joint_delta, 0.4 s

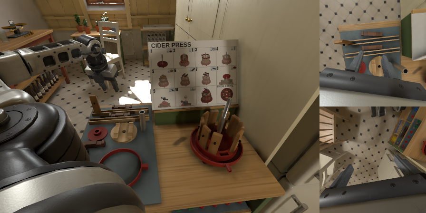R joints -16 133 37 102 -46 94 -146, 369 -283 429, 0 0 -100, 0 100 0, 110. L joints 92 109 -93 89 -97 72 21, 290 667 199, 25 20 -95, 63 -78 0, 48. Torso joints 431. Base. Head 52 37. Camera 94 68 538, 50 63 -60, 78 -62 0

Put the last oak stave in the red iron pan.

R499500500500500500500500 L486496488342526504491500 B500500500
